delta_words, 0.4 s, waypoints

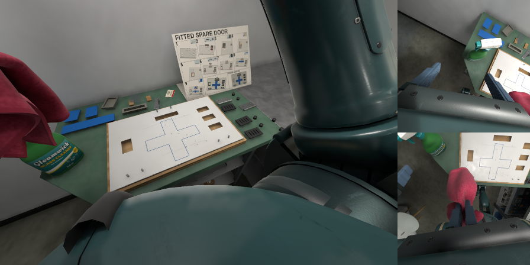R -233 29 128, 0 100 0, 75 -1 66, 8. L -448 108 81, -30 88 36, 78 1 63, 105. Base. Head -31 49. Camera 417, 0 76 65, 100 0 0

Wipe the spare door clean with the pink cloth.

R right 0 tipaway 0 close 4 L right 0 B496454519
